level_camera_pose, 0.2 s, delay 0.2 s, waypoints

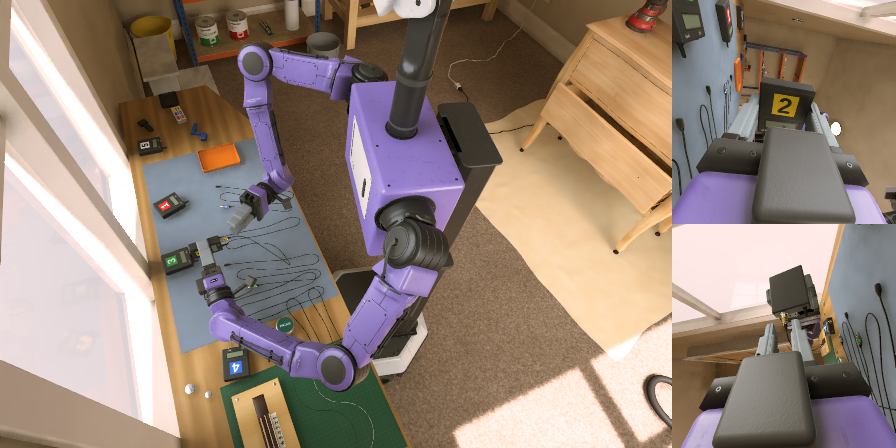R -239 928 620, -51 -3 -86, 1 100 -4, 23. L -310 942 549, -40 -18 90, 8 -98 -16, 64. Base. Camera 1860, 4 82 56, 100 -5 0
R440732405449497414501600496023 L422735387460482590508402484064 B500500500

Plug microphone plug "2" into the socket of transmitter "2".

R440732406450498413502600496023 L422735387460482590508402484054
